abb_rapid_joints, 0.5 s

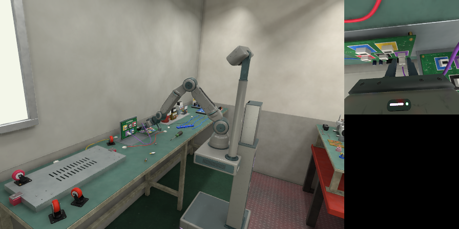R joints -15 36 -3 111 27 -17 -16, 692 116 47, 75 0 -66, 0 100 1, 28. Torso joints 489. Base. Camera -297 1441 658, 46 -84 -28, -87 -49 6
MoveAbsJ [-14.8,36.3,-2.9,111.1,27.1,-16.9,-15.7], vmax, fine, tool0;
g_MoveTo 27.6;
Set_torso [488.6];
Set_base [0.0,0.0,0.0];

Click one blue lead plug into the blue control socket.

MoveAbsJ [-21.2,24.8,-9.5,117.3,32.1,-11.3,-19.2], vmax, fine, tool0;
Set_base [-0.1,0.0,0.0];
